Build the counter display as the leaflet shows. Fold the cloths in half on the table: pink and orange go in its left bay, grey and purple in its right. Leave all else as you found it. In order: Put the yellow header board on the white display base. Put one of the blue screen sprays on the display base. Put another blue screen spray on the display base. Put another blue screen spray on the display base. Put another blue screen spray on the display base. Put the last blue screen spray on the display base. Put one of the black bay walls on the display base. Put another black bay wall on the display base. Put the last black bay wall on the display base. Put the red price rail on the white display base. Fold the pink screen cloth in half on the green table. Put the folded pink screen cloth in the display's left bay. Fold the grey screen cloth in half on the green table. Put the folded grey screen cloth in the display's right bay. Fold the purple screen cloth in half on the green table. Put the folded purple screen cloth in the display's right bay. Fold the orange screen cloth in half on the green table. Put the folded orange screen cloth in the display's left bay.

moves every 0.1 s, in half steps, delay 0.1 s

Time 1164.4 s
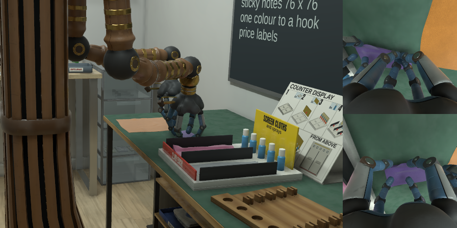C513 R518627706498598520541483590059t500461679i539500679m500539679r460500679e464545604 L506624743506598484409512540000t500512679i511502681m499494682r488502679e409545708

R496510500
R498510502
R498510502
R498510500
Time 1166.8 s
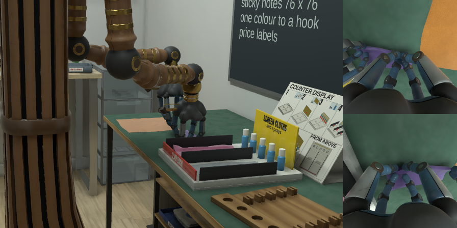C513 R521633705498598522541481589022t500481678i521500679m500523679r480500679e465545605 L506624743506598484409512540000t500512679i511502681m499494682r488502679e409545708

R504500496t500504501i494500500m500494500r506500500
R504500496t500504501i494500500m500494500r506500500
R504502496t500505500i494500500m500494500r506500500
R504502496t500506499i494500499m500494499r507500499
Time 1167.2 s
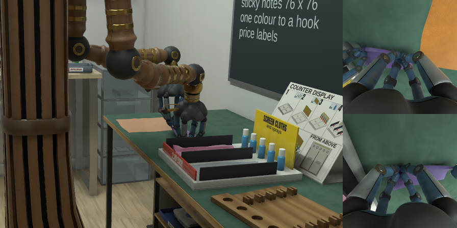C513 R523633705498598522541481589009t500487679i515500680m500516679r486500680e466545605 L506624743506598484409512540000t500512679i511502681m499494682r488502679e409545708

R504502496t500506499i493500499m500494499r508499498
Rt500506499i493500499m500494499r503499498
R502502498t500501499i491500500m500494499
Ri490499500m500492500
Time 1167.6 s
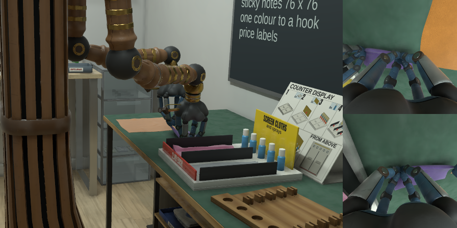C513 R523633704498598522541481589002t500490680i511501681m500512680r487502681e466545605 L506624743506598484409512540000t500512679i511502681m499494682r488502679e409545708

Ri490499498m500491500
Rm500490499
Rt500509495i483500491m501484490r513500493
Rt500517490i472500482m501474480r524500485
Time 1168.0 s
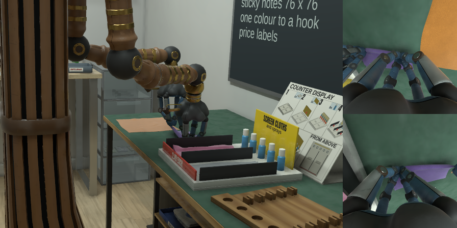C513 R524633704498598522541481589002t500488680i509500684m499509683r487499680e466545605 L506624743506598484409512540000t500512679i511502681m499494682r488502679e409545708

Rt500523485i463501473m501467472r531501478
Ri463500474m501467474
Ri464500475
Rt500520487m501467476
R498500498
R496496498
R496490498
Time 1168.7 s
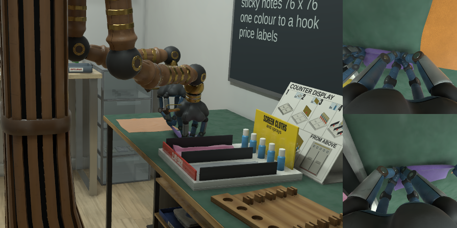C513 R524633704498598522541481589000t500491678i508500682m499510681r490500678e466545605 L506624743506598484409512540000t500512679i511502681m499494682r488502679e409545708

R498482498498500502500
R498476498496500502500
R496474500496500504500
R494474500496500506500
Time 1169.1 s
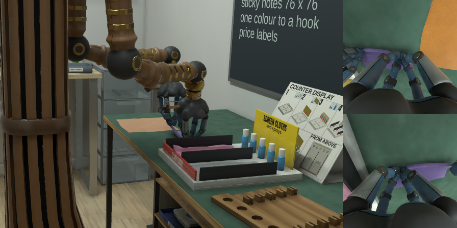C513 R523630704497598520541482590000t500491678i508500682m499510681r490500678e466545605 L506624743506598484409512540000t500512679i511502681m499494682r488502679e409545708

R494474500496500504500
R494478498496500504500
R496486498496500502500i467500473
hold
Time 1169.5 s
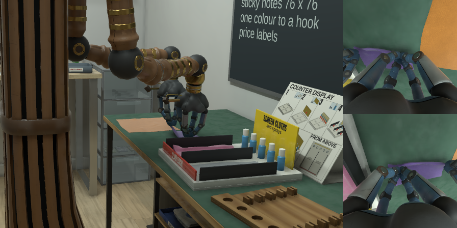C513 R522625704494598517541487590000t500491678i508500682m499510681r490500678e468544606 L506624743506598484409512540000t500512679i511502681m499494682r488502679e409545708

hold
Ri467500475
Rr528500481
R500498500t500508493i483500487m501482486r515500488
R500498502t500487499i510500497m501509495r489500498
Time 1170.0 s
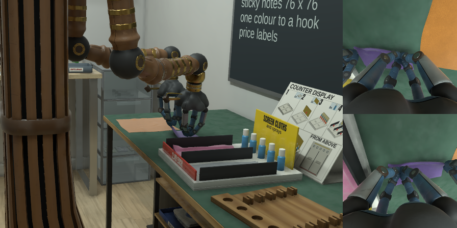C513 R522624704494599516541488590000t500491678i509500681m499509681r490500678e468544606 L506624743506598484409512540000t500512679i511502681m499494682r488502679e409545708

R500500504502500500500t500470502i525500499m500527500r480500499
Rt500477502i528500500m500528501r472500503
R500500502502500500500t500482501i523500501m500523502
R500500504
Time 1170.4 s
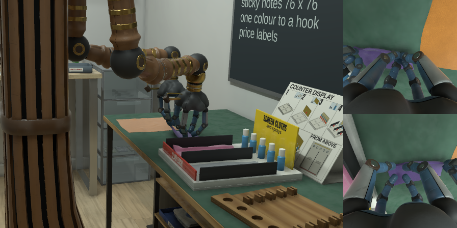C513 R522624705494598517541487590042t500467679i528500679m500529679r473500677e469544607 L506624743506598484409512540000t500512679i511502681m499494682r488502679e409545708

hold
R500502502502500500500
R500504504
R500504504502500500500
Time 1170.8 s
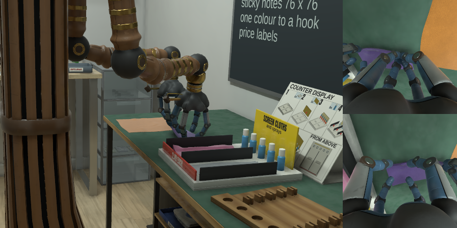C513 R523625706494598518541486590059t500460679i540500679m500540679r461500679e469544607 L506624743506598484409512540000t500512679i511502681m499494682r488502679e409545708

R498504504
R500506502
R500508502502500500500
R500508502
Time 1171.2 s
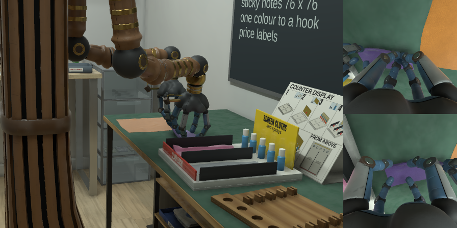C513 R523626707494598518542486590060t500460679i540500679m500540679r461500679e470544607 L506624743506598484409512540000t500512679i511502681m499494682r488502679e409545708

R500508502
R500508504502500500500
R498510502
R498510502
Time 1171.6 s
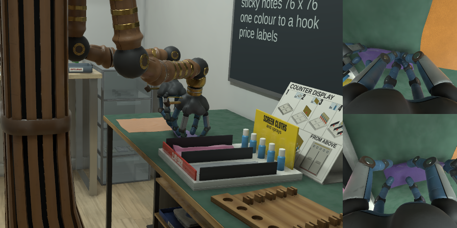C513 R523628708493598520542485590060t500460679i540500679m500540679r461500679e471544608 L506624743506598484409512540000t500512679i511502681m499494682r488502679e409545708

R498510500
R498510498
R498508498
R500504498
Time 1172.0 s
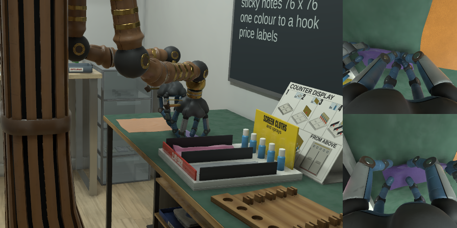C513 R523631709493598520542485590060t500460679i540500679m500540679r461500679e472544608 L506624743506598484409512540000t500512679i511502681m499494682r488502679e409545708

R500504498
R498504498
R498502498
hold
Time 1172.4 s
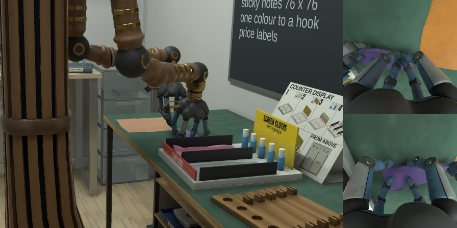C513 R523632709493598520542485590060t500460679i540500679m500540679r461500679e472544608 L506624743506598484409512540000t500512679i511502681m499494682r488502679e409545708

hold
R500500496t500504500i494500500m500495500r506500500
R500502494
R500502494t500504500i494500500m500495500r506500500
R500502494t500504501i494500500m500495500r506500500
R500502494t500504501i494500500m500495500r506500500
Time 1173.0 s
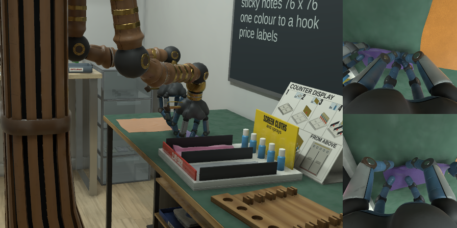C513 R523632708493598520542485590051t500465678i535500679m500535679r466500679e472544608 L506624743506598484409512540000t500512679i511502681m499494682r488502679e409545708

R500502494t500504501i494500500m500495500r506500500
R500502494t500505500i494500500m500495500r506500500
Rt500505500i494500500m500495500r506500500
R500502496t500505500i494500500m500495500r506500500
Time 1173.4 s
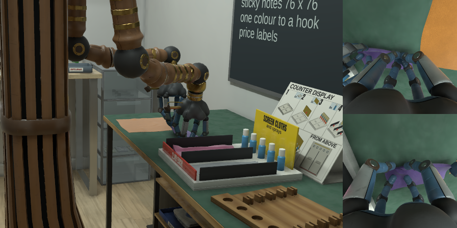C513 R523633707493598520542485590039t500471679i528500679m500530679r473500679e471544608 L506624743506598484409512540000t500512679i511502681m499494682r488502679e409545708

R500502494t500505500i493500499m500494500r506500499
R500500494t500504500i493500499m500494499r506500499
R500500496t500504501i494500500m500494500r506499500
R502500496t500504500i495500500m500495500
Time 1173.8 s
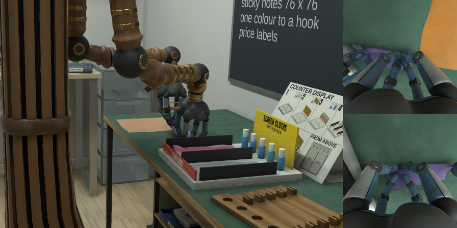C513 R523633706493598520542485590026t500478678i520500679m500523679r480501679e471544607 L506624743506598484409512540000t500512679i511502681m499494682r488502679e409545708

R502500494t500504500i494500500m500495500r505500500
R500502494t500505500i494500499m500494499r506500499
R500500494t500504500i494500499m500494499r506500499
R500500494t500504501i494500500m500495500r505500500
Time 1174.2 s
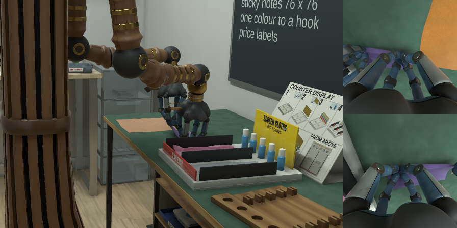C513 R524633705493598520542485590014t500483679i514500679m500517679r486500679e470544607 L506624743506598484409512540000t500512679i511502681m499494682r488502679e409545708

Rt500505500i494500500m500495500r505500500
R500500496t500505500i493500501m500495500r506499500
Rt500506499i492500500m500493499r508499501
Rt500507499i491500499m500492499r509499500
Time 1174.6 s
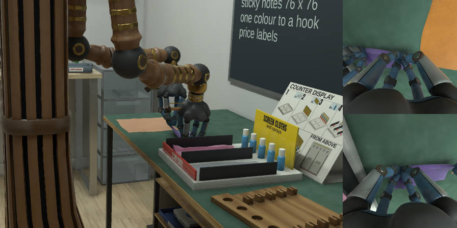C513 R524633705493598520542485590007t500487680i510500681m500514680r489501681e470544607 L506624743506598484409512540000t500512679i511502681m499494682r488502679e409545708

Rt500509498m500490500r503499497
Rt500507499m499488498
Rt500509495i488499494m499484492r511498494
Rt500516490i475498486m499472484r525499488
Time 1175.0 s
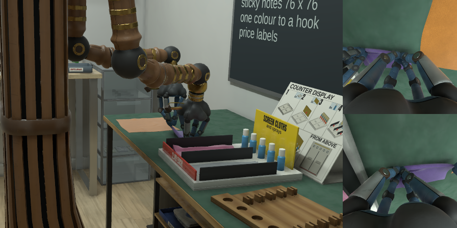C513 R524633705493598520542485590004t500490682i509502683m501514685r491501682e470544607 L506624743506598484409512540000t500512679i511502681m499494682r488502679e409545708

R500506500t500523485i464498478m500462476r536499480
Rt500526483i462498475m500459473r539499475
hold
hold
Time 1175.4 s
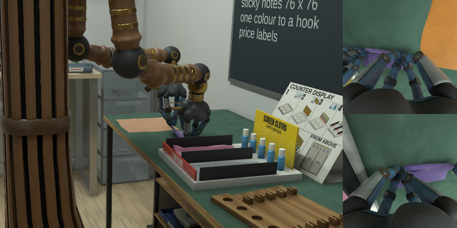C513 R524633705493598520542485590003t500490681i507501683m500513684r493501682e470544607 L506624743506598484409512540000t500512679i511502681m499494682r488502679e409545708

hold
R498498498
R498490498
R498484498
R494478498498500500500t500520488i469499482m500467480r530499482
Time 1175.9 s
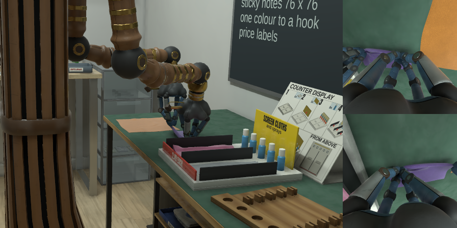C513 R524631705493598520542485590003t500490681i507501683m500513684r493501682e470544607 L506624743506598484409512540000t500512679i511502681m499494682r488502679e409545708

R492474497t500518490i473499485m500470483r527499485
R492474497496500500500t500516491i477499487m500474486r523499487
R490474495496500500500t500518489i473499485m500470483r526499485
R490476497496500500500t500520488i470499483m500467481r529499483
